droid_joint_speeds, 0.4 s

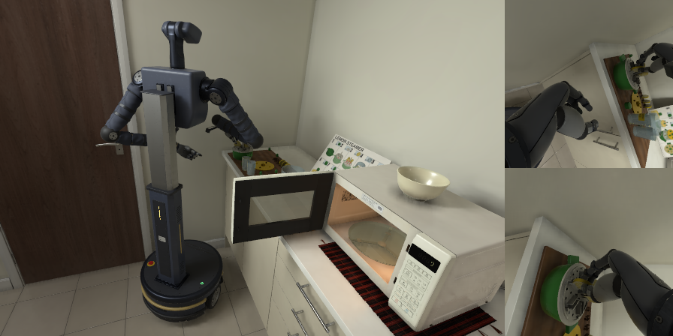R joints 26 30 -66 121 -15 -101 36, 441 -155 118, 17 -55 -82, 97 24 4, 2, tips 15 38 124, 24 55 126, 7 56 125, -10 43 55, -22 42 51. L joints -40 18 -19 118 61 -30 39, 240 8 61, -1 -98 -18, -84 -9 53, 10, tips 15 -30 124, 15 -64 125, 6 -44 74, -10 -40 66, -22 -39 59. Torso joints 905. Base. Camera -1109 -837 701, 86 30 -41, 36 -93 6

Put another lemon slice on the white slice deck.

[-0.02, 0.01, -0.01, -0.02, -0.04, 0.03, 0.02, 1.00, 0.000, 0.000, 0.000, 0.000, 0.000, 0.000, 0.000, 0.000, 0.000, 0.000, 0.000, 0.000, 0.000, 0.000, 0.000, 0.00, 0.00, 0.00, 0.00, 0.00, 0.00, 0.00, 0.90, 0.000, 0.000, 0.000, 0.000, 0.000, 0.000, 0.000, 0.000, 0.000, 0.000, 0.000, 0.000, 0.000, 0.000, 0.000, 0.000, 0.000, 0.000, 0.000]
